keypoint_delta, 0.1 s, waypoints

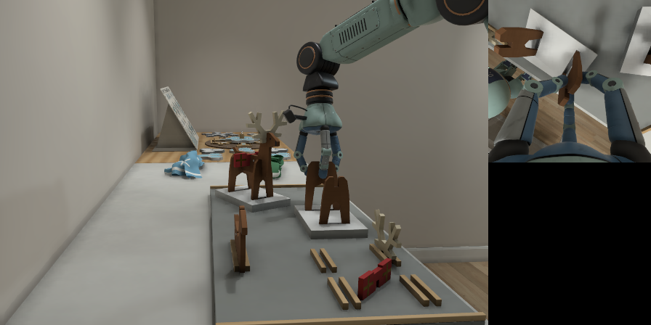R 169 208 986, 1 96 -29, -9 29 95, 20, tips 0 -11 146, 19 10 146, -19 10 146. Camera 322, 0 19 98, 100 0 0

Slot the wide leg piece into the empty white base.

R503496488495508517498501510t500503498i500499500m500498500
